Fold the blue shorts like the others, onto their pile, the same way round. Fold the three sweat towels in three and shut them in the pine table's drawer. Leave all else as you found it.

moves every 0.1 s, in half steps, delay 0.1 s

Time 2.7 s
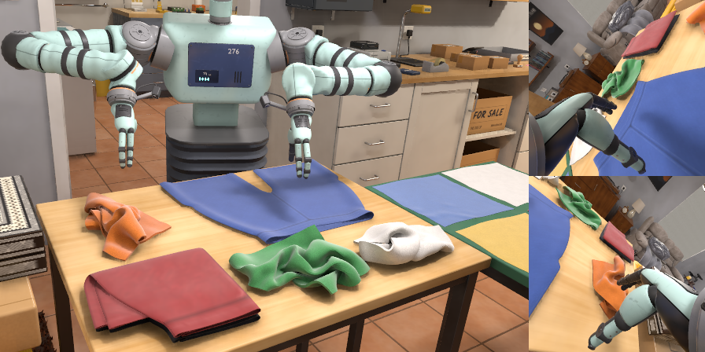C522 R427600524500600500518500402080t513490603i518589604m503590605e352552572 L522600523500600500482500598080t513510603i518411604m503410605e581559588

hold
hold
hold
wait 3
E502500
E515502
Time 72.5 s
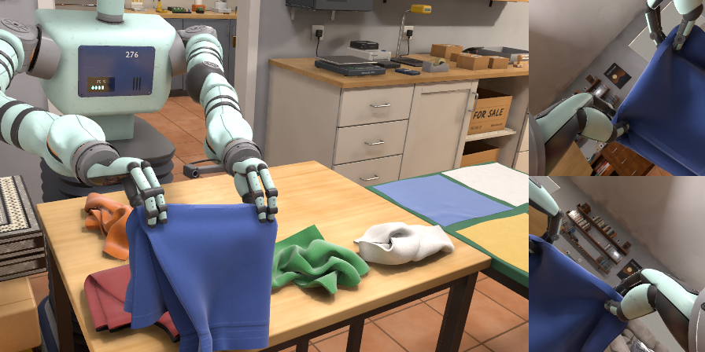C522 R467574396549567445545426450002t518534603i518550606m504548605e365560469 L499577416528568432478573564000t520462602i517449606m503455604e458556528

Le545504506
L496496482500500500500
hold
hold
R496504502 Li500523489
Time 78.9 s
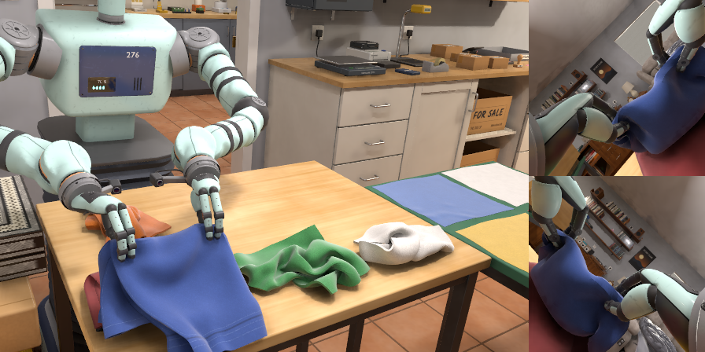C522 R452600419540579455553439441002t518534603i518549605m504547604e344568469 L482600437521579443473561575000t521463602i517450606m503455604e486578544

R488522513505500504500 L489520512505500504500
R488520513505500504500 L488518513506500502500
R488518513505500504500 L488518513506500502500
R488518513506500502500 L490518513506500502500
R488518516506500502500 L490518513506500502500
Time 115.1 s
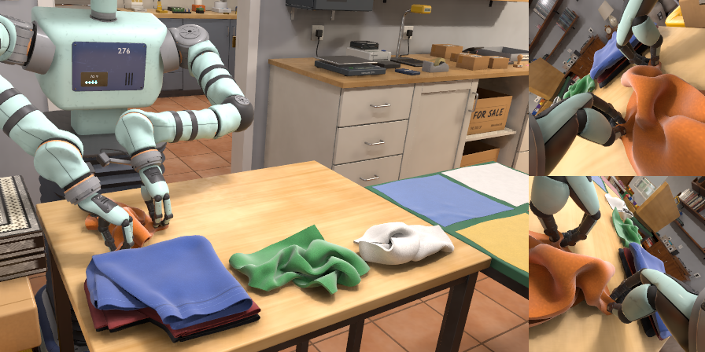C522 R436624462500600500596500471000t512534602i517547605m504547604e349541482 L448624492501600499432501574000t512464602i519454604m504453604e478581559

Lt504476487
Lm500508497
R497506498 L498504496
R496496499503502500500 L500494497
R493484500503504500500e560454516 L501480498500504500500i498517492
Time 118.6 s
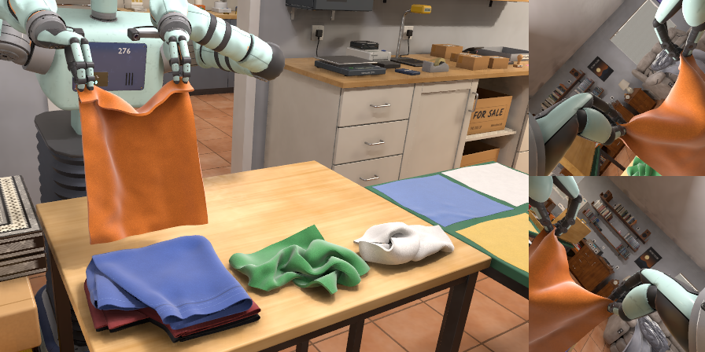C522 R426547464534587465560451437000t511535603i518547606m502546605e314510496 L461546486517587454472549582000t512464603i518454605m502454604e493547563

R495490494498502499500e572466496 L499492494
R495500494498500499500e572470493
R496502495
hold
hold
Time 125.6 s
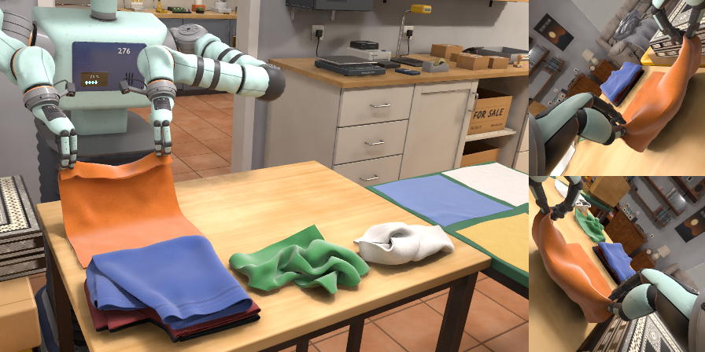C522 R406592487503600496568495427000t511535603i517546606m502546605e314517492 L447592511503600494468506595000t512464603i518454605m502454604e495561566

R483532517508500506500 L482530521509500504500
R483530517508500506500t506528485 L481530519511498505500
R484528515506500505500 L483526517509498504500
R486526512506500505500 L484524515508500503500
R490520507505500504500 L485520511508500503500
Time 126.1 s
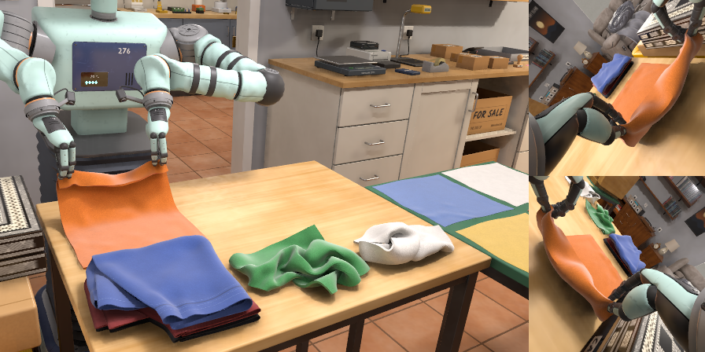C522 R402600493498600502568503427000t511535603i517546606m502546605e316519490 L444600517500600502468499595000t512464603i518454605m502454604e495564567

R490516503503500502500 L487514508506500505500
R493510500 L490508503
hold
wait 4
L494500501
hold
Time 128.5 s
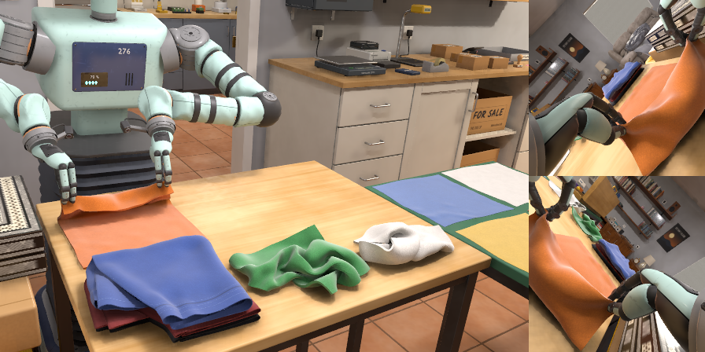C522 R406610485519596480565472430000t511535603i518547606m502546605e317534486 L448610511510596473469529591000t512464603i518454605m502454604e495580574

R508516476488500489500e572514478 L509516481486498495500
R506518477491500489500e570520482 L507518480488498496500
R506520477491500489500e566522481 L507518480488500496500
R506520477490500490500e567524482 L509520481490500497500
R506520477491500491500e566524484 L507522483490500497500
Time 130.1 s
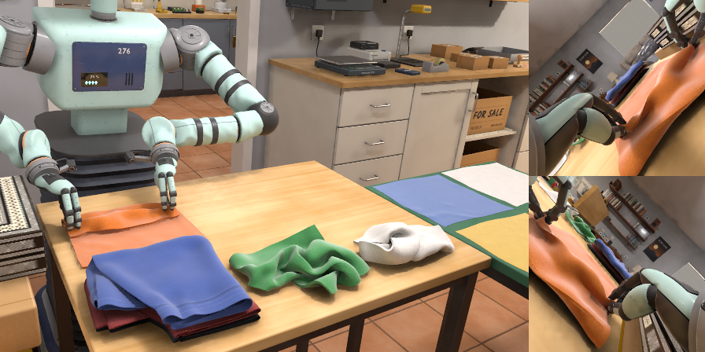C522 R410622480531589467561455435000t510535603i518547606m502546605e322548483 L452621505515589457472546584000t512463603i518454605m502454604e494588580

R497502493503500502500t505520491i499483492m502493497 L499502494503498502500t504482492i499513494m501506498
R497500493505502504500t503505498i500495497m502500499 L499500494506498502500t502497499i499503499m501500500
R500498493506502505500t502496501i500501499m501502500 L498500496508498503500t501506501i499497500m501497501
R500498493506502505500t502489501i501506499m501507500 L498500496509498504500t500512502i498492501m501493501
R500500493506502505500t502492501i500503499m500503500 L499500494509498504500t501509501i499496500m501497500
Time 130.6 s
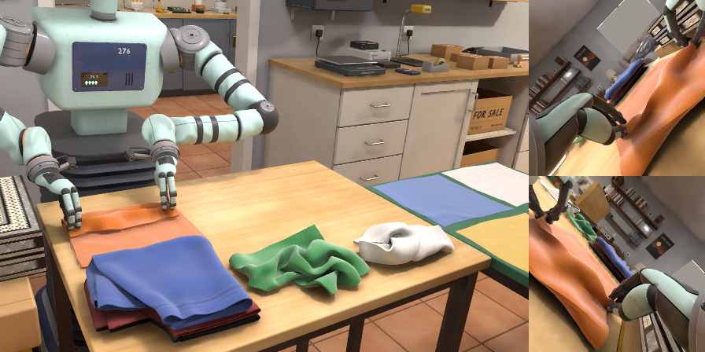C522 R410621479527591470562460433001t511535603i518548606m503548605e323546483 L452621505514591461470541586001t512465603i519453605m503452605e494587579

R499500492506502505500t502489501i500508500m500507501 L499498494509498501500t501511501i499491500m500493500
R499498492508502503500t500497500i500503500m500502500 L498498496509498501500t500503500i500497500m500498500
R499498492508502506500t500493500i500507500m500507500 L498498496509498504500t500506500i500494500m500494500
R499498492508502506500t500498500i500502501m500502500 L499498494509498504500t500502500i500498500m500498500
R499500494506502505500t500493500i500507500m500507500e569478491 L499500494508498503500t500506500i500494500m500493500
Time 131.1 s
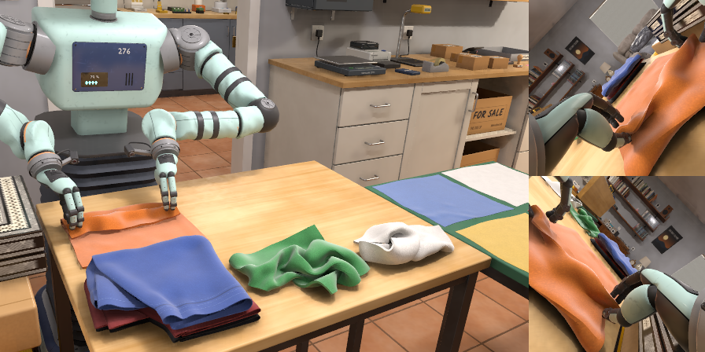C522 R410620479522595476563468429019t513523605i518555605m503555605e323543483 L452620504511594469468533589020t513477605i518444605m504445605e494584577

R499500494505502504500t500498500i500502500m500502500 L496500495508498503500t500502500i500498500m500498500
R499500492503500502500t500495500i500505500m500505500 L498500496506498502500t500505500i500495500m500495500
R497502493503500502500 L498500496504498501500
Rm500503500 L497502498m500497500
hold
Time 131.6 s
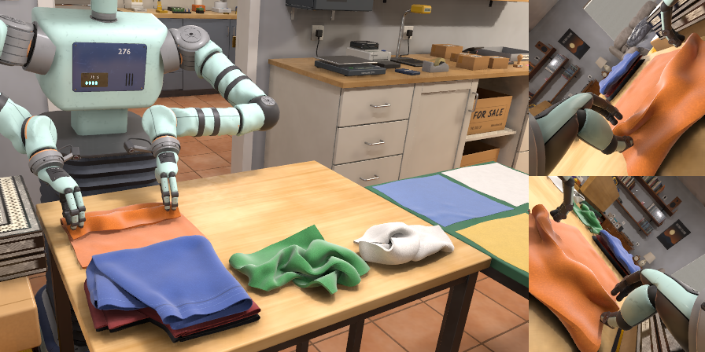C522 R410620479517597481564474428032t513517605i518562605m503562605e325539483 L452619504510596475466526590032t512483605i518438605m504438605e494583575

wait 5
L497504498
hold
hold
R497502493
R499500494501502498500t500499500 L500500497t500501500
R502490494504504501500 L502490497503496502500
R506480495506506505500i500501500m500501500 L505480496509494504500i500499500m500499500
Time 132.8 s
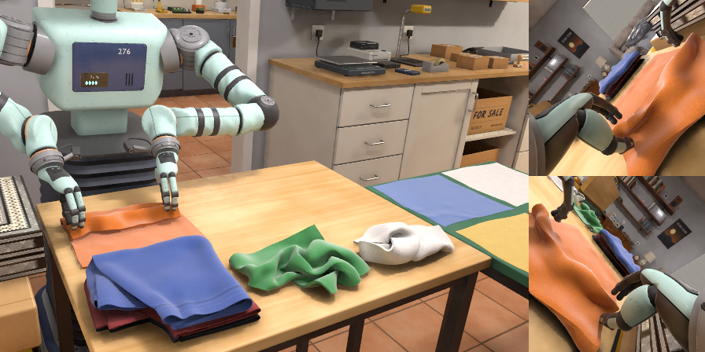C522 R410619479517597481564475427035t513516605i518563605m503563605e325539483 L453619504510596476466526590035t512484604i518437605m504437605e494583575

R511472491511508508500t500499500 L511472495514492505500e547454537
R514468488515508511500 L516468492517490507500
R517472483513506509500 L516472485514492508500
R519480474510504507500 L518478476511496505500
R520484462508502506500 L519484464511498505500
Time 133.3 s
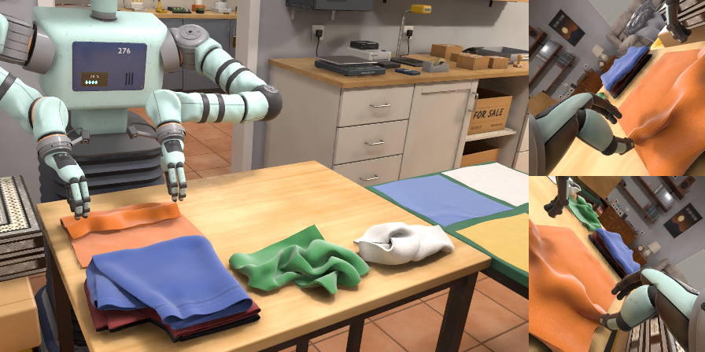C522 R414612477508599490560487421037t513515605i518564606m503564605e329530484 L456612503506599487459514590036t512485604i518436605m504436605e495574571

R522488456508500503500e588464505 L519488457509498504500
R521494454508500503500e592470505 L519492454509500504500
R520496452506500505500e588478505 L520496455509500504500
R522502456505500504500 L521504458
R521510461503500502500 L518512461503500502500
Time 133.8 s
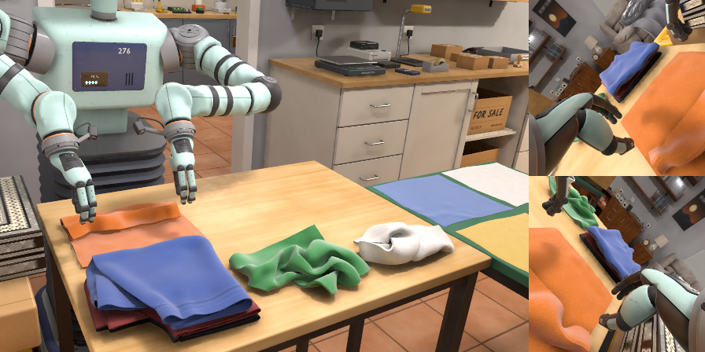C522 R420609467503600497560496420037t513515605i518564606m503564605e335526484 L463608492503600497458504591036t512485604i518436605m504436605e493568567

R517518466503500502500 L517518466503500502500
R514522471 L514520471
R509520477 L509520477502500501500
R505516484501500498500 L505516484
R500510490 L500510490
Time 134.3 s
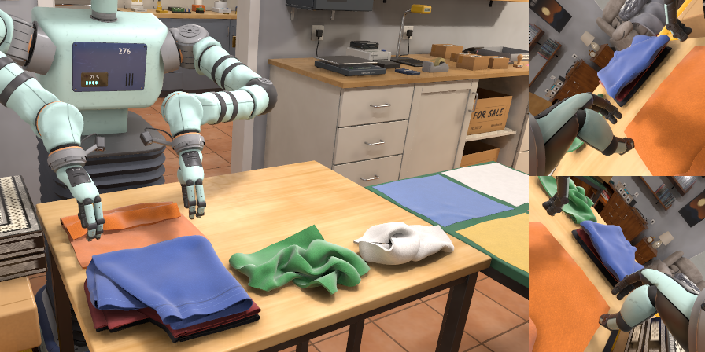C522 R425612458500600500560500420037t513515605i518564606m503564605e342529483 L468612484501600500458501591036t512485604i518436605m504436605e491569564

R498504496500500500500
R498502499
hold
hold
hold
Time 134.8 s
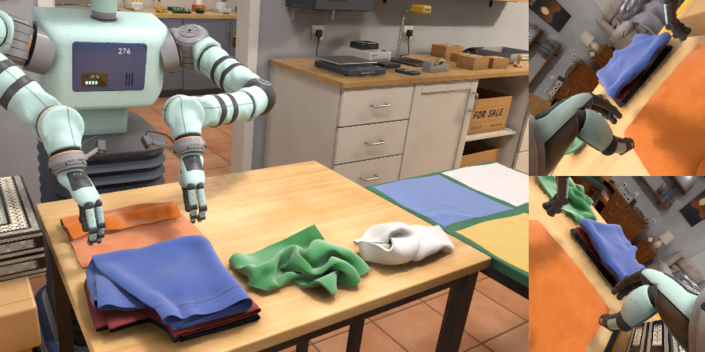C522 R426613457500600500560500420037t513515605i518564606m503564605e343529483 L468613483501600499458501591036t512485604i518436605m504436605e490570564

R496504499
R496504499
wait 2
R493498507 L491498506502498501500t500501500
R487494518t500499500i500501500m500501500 L484492515m500499500
R481490526 L475490524
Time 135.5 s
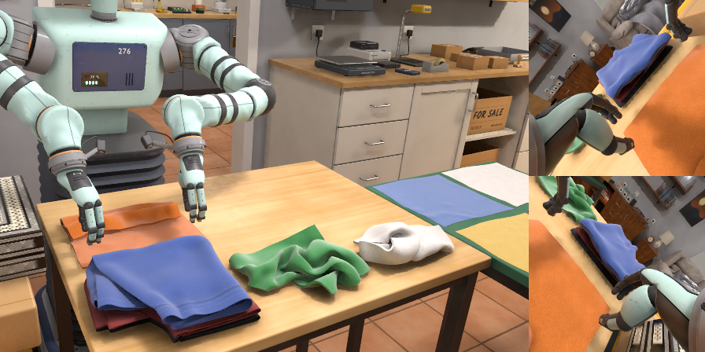C522 R425613458500600500560500420037t513515605i518564606m503564605e342529483 L468613483501600500458501591036t512485604i518436605m504436605e490570564

R476490532500502500500 L470492528500498500500t500501500i500499500
R477494535e545470510 L469494529
R478498534t500499500i500501500 L468498531t500501500i500499500m500499500
R478502534 L468500531502498501500
R477504535503502500500m500501500 L468504531t501501500i500499500
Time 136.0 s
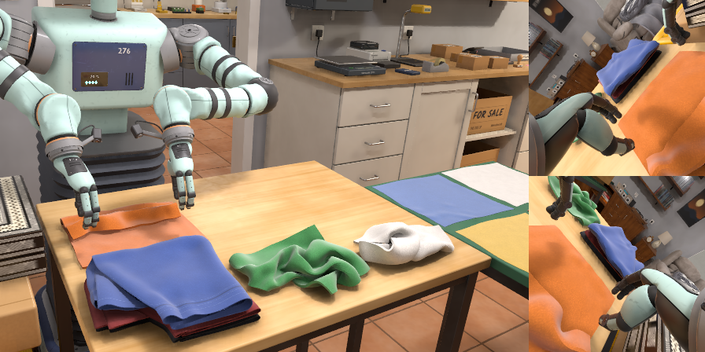C522 R420610468500600500560500420038t512514605i518565605m503565605e337526484 L461610492501600499457501590038t512486604i518435605m504435605e492569565

R475508538 L465510531503498502500
R473514540502502501500t500499500i500501500 L461514533t500501500
R477520535502502501500 L465518531503498502500t500501500
R482524529502502501500 L472524524
R488528516 L482528514504498501500e541510549
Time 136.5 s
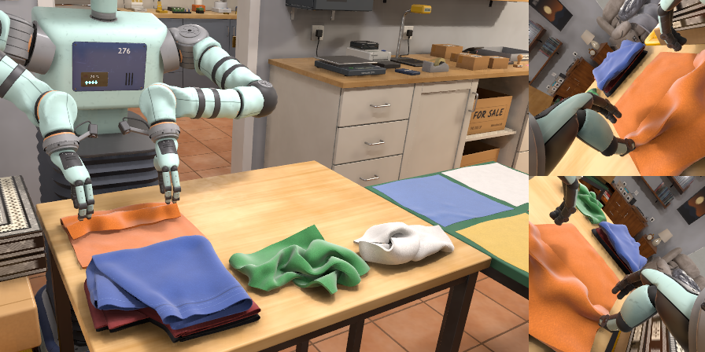C522 R414612479500600501558501419040t512513605i518566605m503566605e334526484 L452612501500600500456500590040t513487604i518434605m503434605e491572566

R494532505 L491532506e541510549
R496536499503500500500 L494536501
R497538498e578508498 L496538499
R497532498 L496534499
R497524498 L497526498
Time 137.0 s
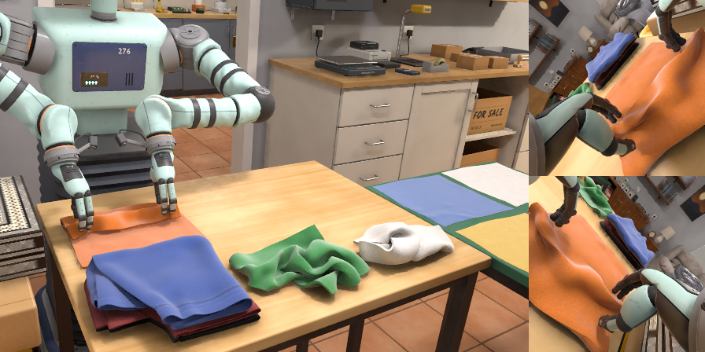C522 R413621482499600502558502419041t512513605i518566605m503566605e336532483 L450620503500600502455499589040t513487604i518434605m503434605e490576566

R497516498 L497516498
Lm500499500
R498506496
hold
Rt501497500i500502500m500503500 Lt500503500i500497500m500497500
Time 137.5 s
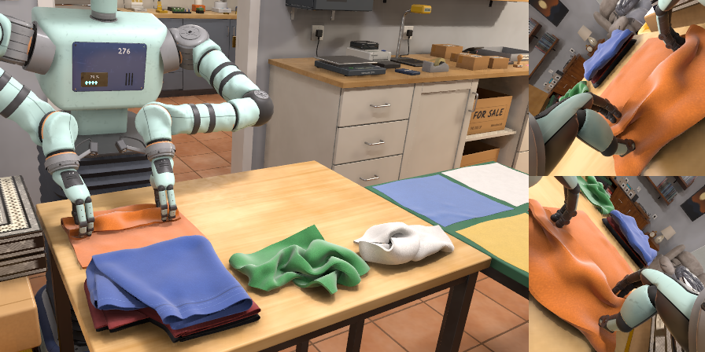C522 R413623482499600502558502419041t512513604i518566605m503566605e337533482 L450623503500600501455499589041t513487604i518434605m503434605e490578567

R497506498 L496506499m500496500
R496506499t501496500i499503500m500504500 L494506501t500504500i500496500m500496500
R494506501t501494500i499505500m501506501 L494504501t500506500i500494500m500494500
R494506501 L493504503i500495500m500495501
R494506501t500492500i500506500m501507501 L493506503t500508500i500493500m500493501
R494506501m500506500 L496506502
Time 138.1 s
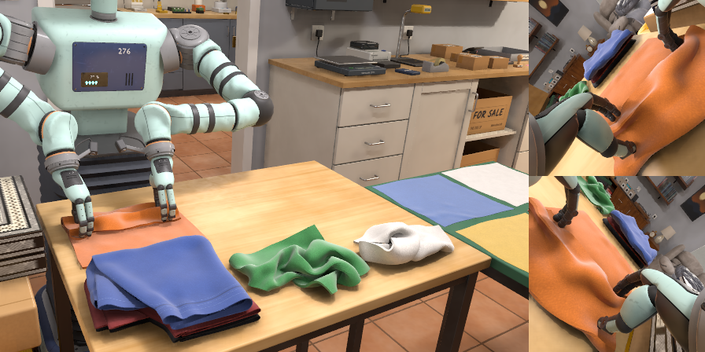C522 R413623483499600502558502418048t513509604i517571605m504570605e336534482 L449623504500600501455499589049t512491604i518429605m503429605e490578567

R494506501t500491500i500506500m500509500 L496506502t501508500i501493500m500492500
R494506501i500505499m500508500 L494506501t501507500i501494500m500493500
R496506499t500492499i501506499m500509500 L494506501t501508499i500493499m500491499
R496506499t500492499i501506499m500510500 L494506501t500508499i500493499m500491500
R496506499t500493499i500503500m500509500 L494506501t500507499i500494499m500492500
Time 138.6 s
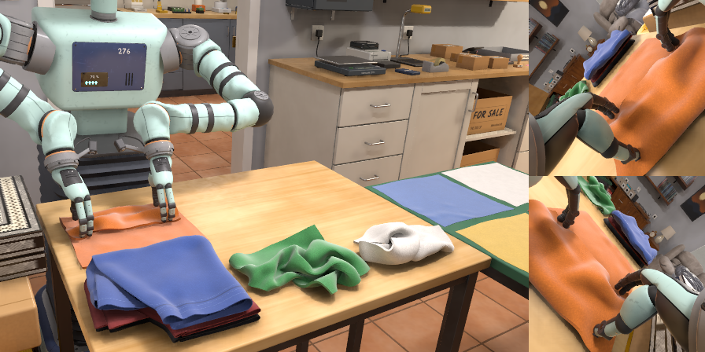C522 R412623484499600502558502418065t513500605i517579605m504577605e336534482 L449623505500600501455499589065t513500604i518421605m503423605e490579567

R494506498t500494499m500509499 L494504501t500507499i500494500m500492500
R493506500t500501501i500499501m500507500 L493504503
R494506501t500501501i500501501m500508500 L495506504t500500501i500497500m501494500
R494506501t500502501m500506500 L496506502t500497501
Rt500499500i500502500m500506499 L494504501t500499501i500498500m501496500
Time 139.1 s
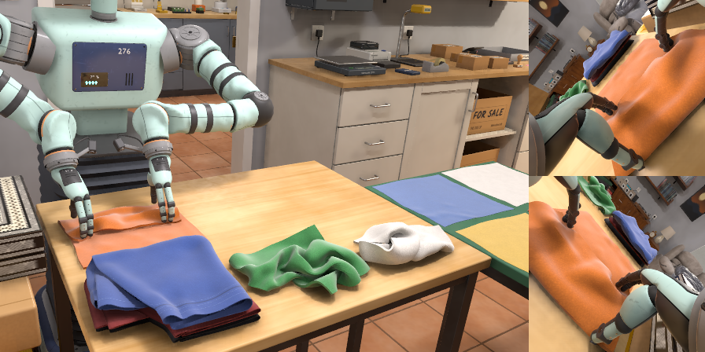C522 R411623485500600501558501418078t513494604i518584605m503586605e336534482 L448624507500600501455499589080t513508603i518413605m503413605e490579568

R494506498m501504500 L494504501i500499500
R493506500t500497500i500502500m501505500 L494506501t500503500i500499500m500496500
R494506501 L493506503m500498500
R494506501t500498499i500501499m500503500 L493504503t500503499i500499499m500497500
Rt500498499i500502499m500503500 L493504503
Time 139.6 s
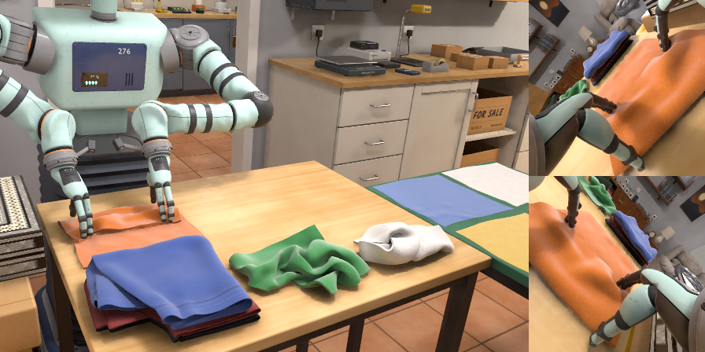C522 R410624486500600501558501418080t513492604i518588605m504592605e335534482 L447624508500600501455499589080t513508604i518410604m504408605e490579568

R494506498m500501500
L494506501m500501501
Rm500499500
R497506498m500498501 Lm500503500
Rm500497501 Lm500504500
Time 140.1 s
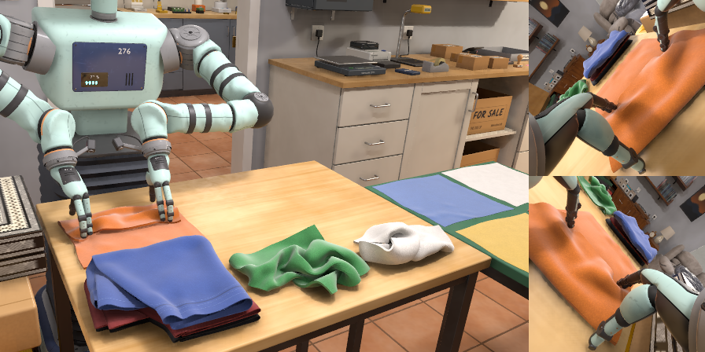C522 R410624487500600501558501418080t512490603i518588604m504594604e335534482 L447624508500600501455499589080t513511603i518411604m503406605e490580568

Rm500495501 L497504498t500499500i500499499m500506500
R496498495t500501501m500494501 L497498498m500506501
R496490495t500502501i500499500m500494501 L498490496t500498501i501500500m500507501
R497482493500500500500m500495500 L501480496500498500500m500506501
R500476490t500502501i500499500m500497500 L502472494t500498501i501500500
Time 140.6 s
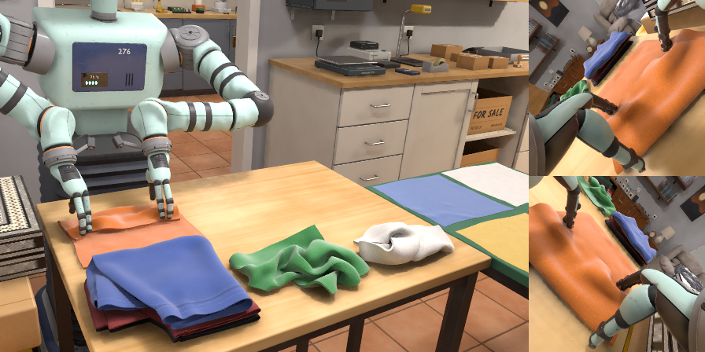C522 R410622487499600502558502418080t513491604i518586605m503588605e334533482 L447622508500600501455499589080t513509604i518414605m503413605e490579567

R498476489498500499500t500503501m500499500 L499472494497500500500i499500500m500501500
R497480490t500508502i500498501m500499501 L497478493t500498501i499500500
R497484493t500501500i500503499m500499500e565468505 L498484496
R497490493t500504501i500501500m500497500 L498488496
R497496493t500498500i500503499m500501500 L498494496
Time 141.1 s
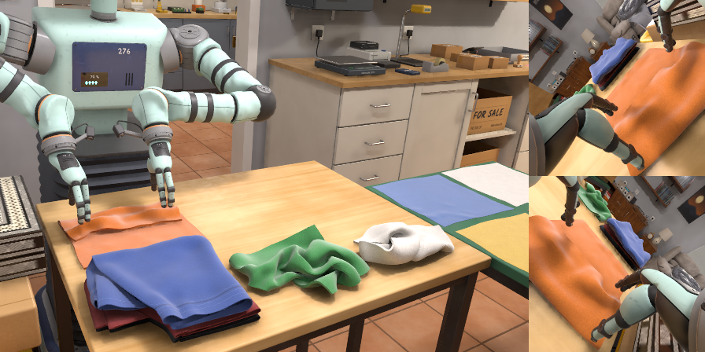C522 R410615485500600501558501419076t513496605i517583606m503585606e332528484 L448615507500600499455501589079t513507604i517415605m503415605e491575567

Rt500497500m500501500
hold
hold
R497500493t500501500i500499500 L498498499t500499500
R499494492t500507502i500496501m500498500 L501494498t500494501i500502500m500502500
R500490490t500501500i500498500 L505492496t500499500i501500500
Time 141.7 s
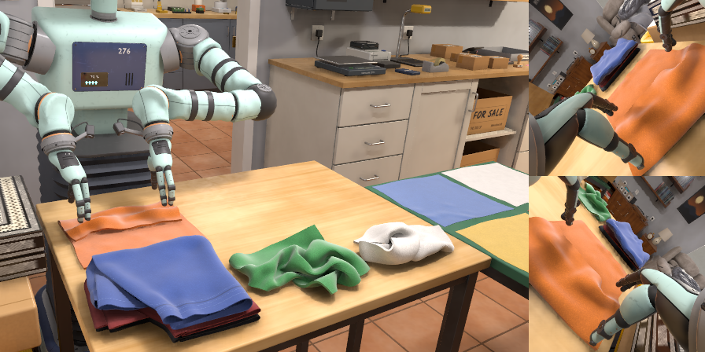C522 R411614485500600500558501419079t513493604i518585605m503586606e332527484 L448614507500600499455501589079t513507604i517415605m503415605e491574566

R501490486t500503500i500496500m500496500 L507490493500502500500t500497500i500503500m500505500
R503492482500498497500m500496499 L510490490i500504500m500505500
R504492481t500505500i500497500m500496500 L511492488t500495500i500506500m500505500
R505494479500498500500t500506499i500497500m500495500 L512494484502500501500t500493500m500505500
R506496477t500507499i500497500m500495500 L513494482t500494500i500503500m500505500
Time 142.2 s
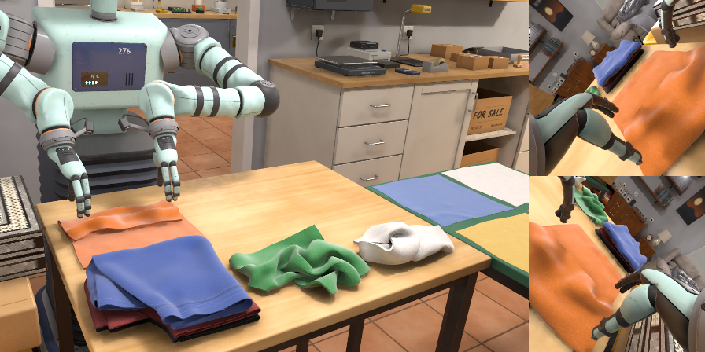C522 R412611482501600500559500419068t513499606i517580606m504581605e331526485 L451611506501600499456501590068t513501605i518420606m504421605e493571567

R508498476t500501499i500497500m500495500 L513496482t499495499i500503500m500505500
R509500474t500503500i500495500m500495500 L514498481500502500500t500499499i500506500m500505500
R509500474501498498500t500504500i500497500m500495500 L514500478t500498500i500503500m500505500
R510502473i500495500m500495500 L515502476t500496500i500505500m500505500
R510502470500498500500t500504500m500495500 L515502476m500505500
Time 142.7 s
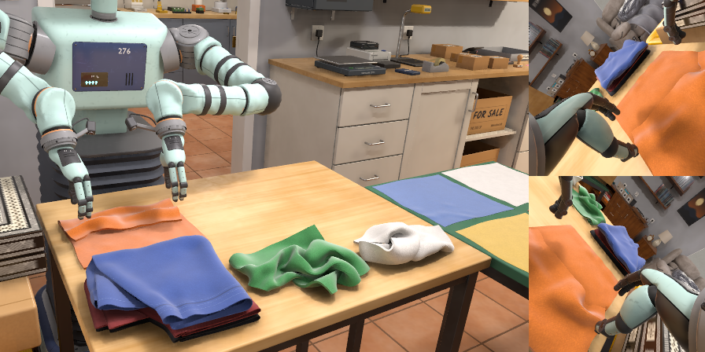C522 R415610476500600501560500420055t513506605i517574606m504573605e332525485 L456609501501600500457501590054t513495605i518427606m504429605e494570567

R511502468t500504500i500497500m500495500e579484500 L515502476m500504500
R512504469i500496500m500495500e580484502 L514504473500502500500t500497500i500503500m500503500
R514506468t500504500 L517506470t500496500i500503500
R517510463i500496500 L519510464i500504500
R519516460t500505500m500498500 L519514460t500496500i500502500m500502500
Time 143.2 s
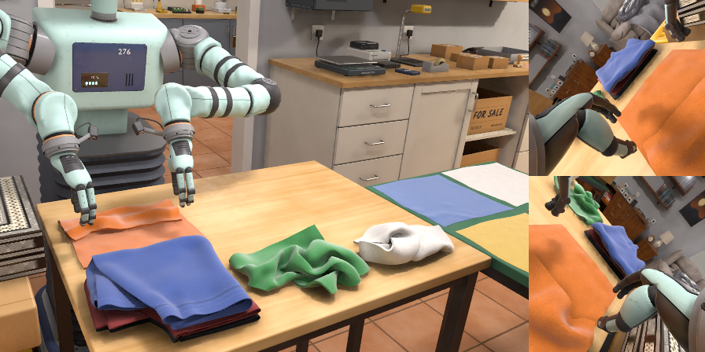C522 R419610469500600501560501420043t513511605i517568606m504566605e336525484 L462610494501600500458501591044t513489605i518431606m504434605e493570567

R519520460t500511498i500493499m500496499 L519518460t500490499i500506499m500504499
R520520462t499500500i500499500m500501500 L517520463t500499500i500501500m500499500
R515516469t500497500m500501500 L514518471t500502500m500498500
R510512480 L508512479
R503506490 L501508488
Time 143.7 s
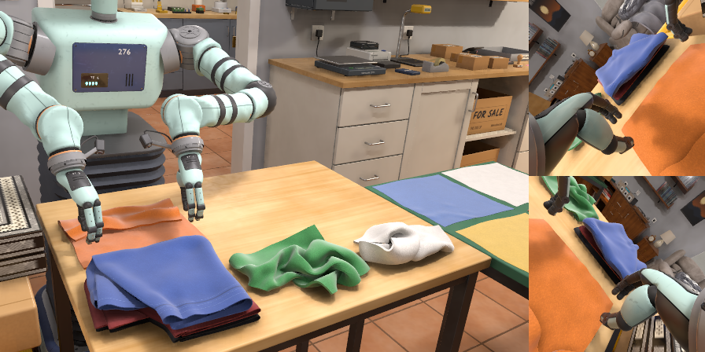C522 R425614459500600501560501420036t512516604i517565606m504565605e343530483 L467614484501600500458500591037t513484605i518435606m504435605e490571564

L499504494
R497502498
hold
Rt500501500i500499500 Lt500499500i500501500
R498508496m500499500 L498508496502498501500m500502500
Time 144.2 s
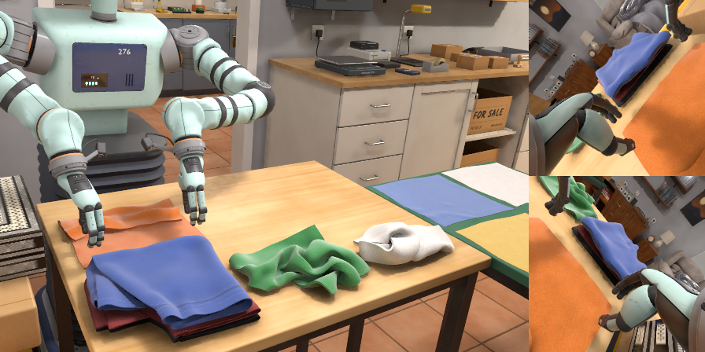C522 R426615458500600501560501420039t513513604i517565606m504565605e343530483 L468614483501600499458501591039t513486605i518434606m504434605e490572564

R497514493498502499500t500503500i500497500m500498500 L499512494t500497500i500504500m500503500
R499518492498504499500t500504500i500497499m500499500 L502518494500496500500t500496500m500501500
R500522490501504498500t500510499i500493499m500497500 L503522492500494500500t500490498i500507498m500503499e533504539
R500522493501504498500t500503500i500497500m500496500 L500522493500494500500t500497500i500503500m500504500
R499522494500504500500t500506499i500495500m500497500 L499522494500496500500t500494499i500506499m500503500
